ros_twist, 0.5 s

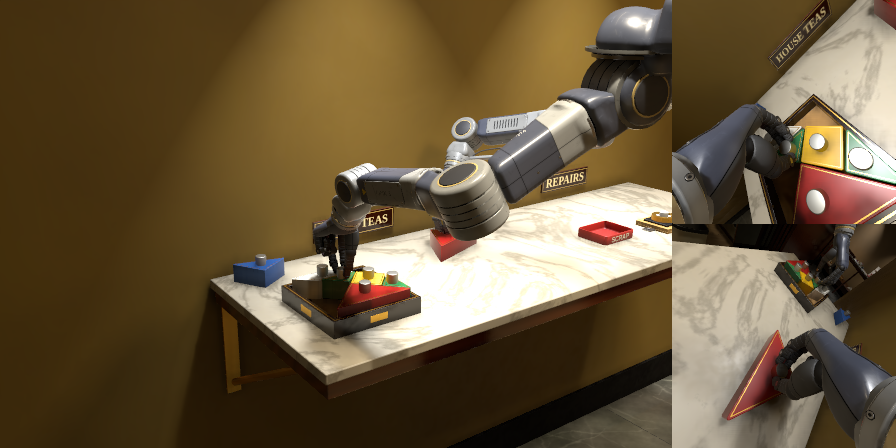R 598 -96 62, 0 0 -100, -10 100 0, 17, tips 15 30 125, 24 63 126, 6 62 126, -10 41 65, -21 39 59. L 578 307 76, 1 -1 -100, -91 41 -1, 16, tips 15 -29 124, 24 -59 125, 6 -61 125, -11 -43 56, -22 -42 51. Base. Camera -330 1290 615, 65 -69 -31, -73 -68 -1

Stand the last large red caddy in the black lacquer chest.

right_twist: {linear: {x: 0.001, y: 0.000, z: 0.000}, angular: {x: 0.00, y: 0.00, z: 0.00}}
right_gripper: {position: 0.001}
right_thumb: {thumb_x: 0.001, thumb_y: 0.007, thumb_z: -0.003}
right_index: {index_x: -0.001, index_y: -0.004, index_z: -0.001}
right_middle: {middle_x: 0.000, middle_y: -0.004, middle_z: -0.001}
right_ring: {ring_x: 0.000, ring_y: 0.000, ring_z: -0.008}
right_little: {little_x: 0.001, little_y: 0.000, little_z: -0.005}
left_twist: {linear: {x: 0.002, y: 0.000, z: -0.004}, angular: {x: 0.00, y: 0.00, z: 0.00}}
left_gripper: {position: 0.001}
left_thumb: {thumb_x: -0.001, thumb_y: 0.004, thumb_z: 0.002}
left_index: {index_x: 0.001, index_y: -0.003, index_z: 0.002}
left_middle: {middle_x: 0.000, middle_y: -0.004, middle_z: 0.002}
left_ring: {ring_x: 0.000, ring_y: 0.000, ring_z: 0.000}
left_little: {little_x: 0.000, little_y: 0.000, little_z: 0.000}
cmd_vel: {linear: {x: 0.000, y: 0.000}, angular: {z: 0.000}}
